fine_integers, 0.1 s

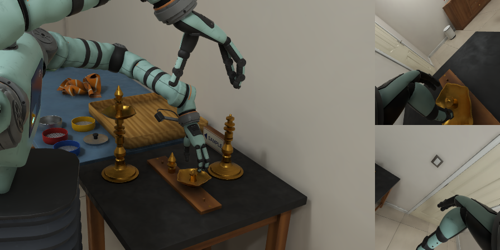R 417 -335 490, 0 0 -100, 100 0 0, 81, tips 13 -10 103, 18 89 104, 3 90 105. L 507 117 89, 0 0 -100, -41 91 0, 55, tips 13 -5 104, 18 -73 105, 3 -73 105. Base. Camera 263 -981 701, 18 90 -40, 98 -18 5
41654,-33455,48956,-22206,-22211,2,8060,1259,-1037,10329,1783,8899,10428,339,8962,10528,50652,11728,8874,6616,-30683,-25,5525,1256,-533,10416,1786,-7317,10541,292,-7319,10500,0,0,0

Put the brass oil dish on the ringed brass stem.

41663,-33437,48958,-22206,-22211,-7,8060,1258,-1031,10331,1785,8895,10429,337,8960,10529,50684,11758,8511,6610,-30683,-26,5370,1257,-722,10415,1784,-7168,10542,344,-7179,10501,0,2,0
